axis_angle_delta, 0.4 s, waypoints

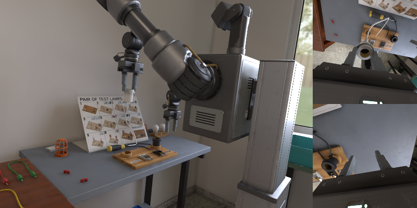R 481 -218 97, 0 0 -100, -1 -100 0, 60. L 451 160 344, 0 0 -100, -2 -100 0, 45. Base. Camera -284 787 403, 66 -74 -12, -73 -67 9

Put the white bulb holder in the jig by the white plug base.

right position: 0.0 0.0 0.0
left position: 2.8 -0.6 -13.8; rotation: -0.53 -0.18 0.83 0.6; gripper: 3.5
base: 0.0 0.0 0.0
